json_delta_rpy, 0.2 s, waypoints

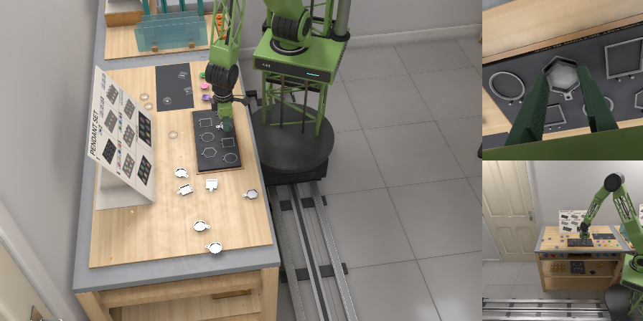R 635 -78 35, 0 0 -100, 89 46 0, 36. Base. Camera 1859 461 1359, -61 -24 -75, -34 94 -3

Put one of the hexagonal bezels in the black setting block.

{"arm": {"position": {"x": -0.9, "y": -0.2, "z": -6.0}, "rotation": {"roll": 0.1, "pitch": 0.0, "yaw": 0.0}, "grip": 0.40}, "base": {"forward": 0.5, "left": 0.2, "turn_left": 0.0}}
